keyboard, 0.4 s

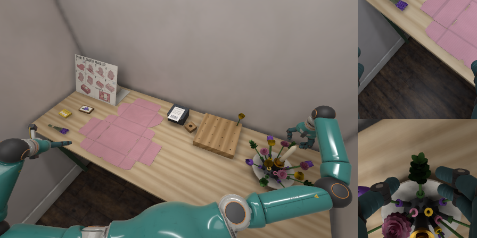R 598 736 460, 9 99 9, 67 0 -74, 44, tips 0 -30 146, 12 29 147, -12 32 146. L -570 597 367, -33 77 55, 94 23 23, 126, tips 0 75 145, 12 -74 147, -12 -74 147. Base. Camera 898, -1 76 64, 100 2 0

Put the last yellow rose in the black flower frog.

R> a58 r39 w43 k3 q19 z6 middle 0 -2 1
